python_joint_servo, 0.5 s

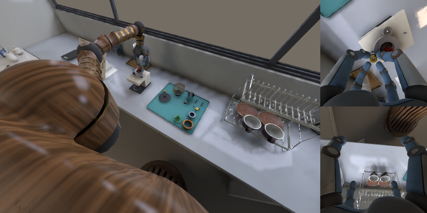R joints 102 97 -63 135 115 -104 -15, 365 -469 1303, 0 0 -100, 61 79 0, 195, tips 0 -110 179, 109 0 179, 0 109 179, -109 0 179. L joints 64 86 -89 63 86 -94 15, 704 670 1075, -9 0 -100, -96 -27 9, 30, tips 0 24 179, 25 0 178, 0 -25 179, -24 0 179. Torso joints 422. Base. Camera 94 42 1656, 47 33 -82, 57 -82 0
right.servo_j([1.785, 1.691, -1.097, 2.356, 2.000, -1.808, -0.265])
right.gripper.move(0.195)
right.move_thumb(0.000, -0.110, 0.179)
right.move_index(0.109, 0.000, 0.179)
right.move_middle(0.000, 0.109, 0.179)
right.move_ring(-0.109, 0.000, 0.179)
left.servo_j([1.117, 1.500, -1.555, 1.104, 1.502, -1.640, 0.261])
left.gripper.move(0.030)
left.move_thumb(0.000, 0.024, 0.179)
left.move_index(0.025, 0.000, 0.178)
left.move_middle(0.000, -0.025, 0.179)
left.move_ring(-0.024, 0.000, 0.179)
torso.move(0.422)
base.move(0.000, 0.000, 0.000)

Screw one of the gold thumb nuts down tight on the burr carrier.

right.servo_j([1.785, 1.692, -1.095, 2.355, 2.003, -1.809, -0.265])
left.servo_j([1.118, 1.494, -1.544, 1.104, 1.491, -1.646, 1.209])
left.move_middle(0.001, -0.024, 0.179)
torso.move(0.421)
